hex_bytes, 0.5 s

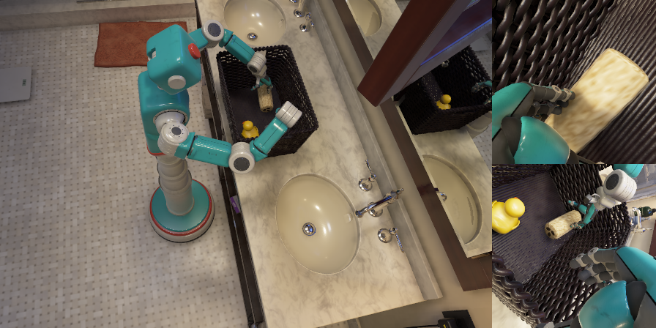R 216 978 634, 27 96 -7, -21 13 97, 54, tips 9 -1 82, 14 63 83, -2 62 83, -10 63 80, -19 64 70. L 172 1170 920, -29 96 -5, -94 -29 -15, 63, tips 10 8 81, 14 -70 82, 2 -71 82, -8 -70 81, -18 -68 68. Camera 1679, 8 90 43, 100 -9 0

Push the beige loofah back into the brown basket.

8057FC7FD80080080026E8008008008008008008008008008008008008008008008039A186A6C87FE80600D800800800800800800800800800800800800800800800
